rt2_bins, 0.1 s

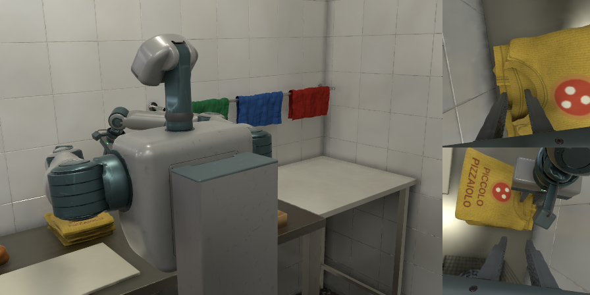R 799 -118 208, 38 13 -92, 93 -1 38, 37. L 887 3 72, 31 -9 -95, -95 2 -31, 34. Base. Camera -773 527 710, 77 -60 -24, -62 -78 -2

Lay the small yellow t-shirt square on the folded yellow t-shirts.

0 128 128 128 128 128 128 182 127 128 127 128 128 128 202 128 128 128
